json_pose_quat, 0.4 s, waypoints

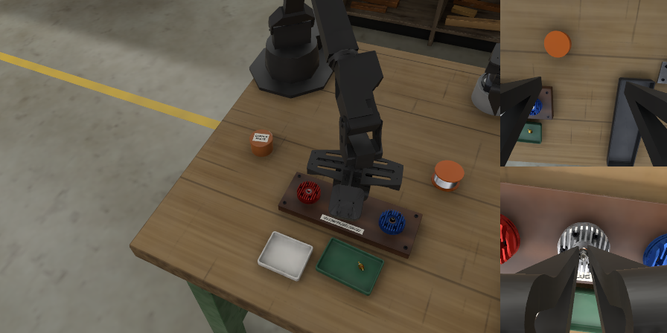R 415 -195 900, 0 0 -100, -18 98 0, 7. L 285 11 1069, -6 -3 -100, 1 100 -3, 66. Camera 853 -95 1557, -52 -36 -78, -46 88 -10
{"right": {"position": [0.415, -0.195, 0.900], "rotation": [0.002, 0.090, -0.996, -0.001], "gripper": 0.007}, "left": {"position": [0.285, 0.011, 1.069], "rotation": [0.032, -0.005, -0.999, 0.017], "gripper": 0.066}}

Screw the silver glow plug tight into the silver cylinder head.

{"right": {"rotation": [0.002, -0.307, -0.952, 0.000], "gripper": 0.000}, "left": {"rotation": [0.033, -0.005, -0.999, 0.017]}}
